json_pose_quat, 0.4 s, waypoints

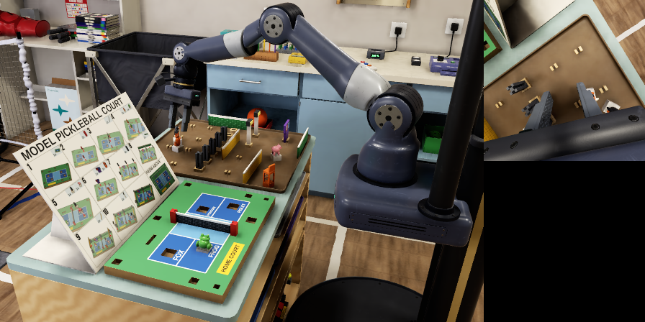R 692 -104 115, 8 26 -96, 95 -32 -1, 41. Base. Camera 120 1118 656, 25 -86 -44, -96 -29 1
{"arm": {"position": [0.692, -0.104, 0.115], "rotation": [0.083, -0.804, -0.579, -0.107], "gripper": 0.041}, "base": [0.000, 0.000, 0.000]}

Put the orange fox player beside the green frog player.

{"arm": {"position": [0.720, -0.152, 0.092], "rotation": [0.076, -0.812, -0.569, -0.106]}}
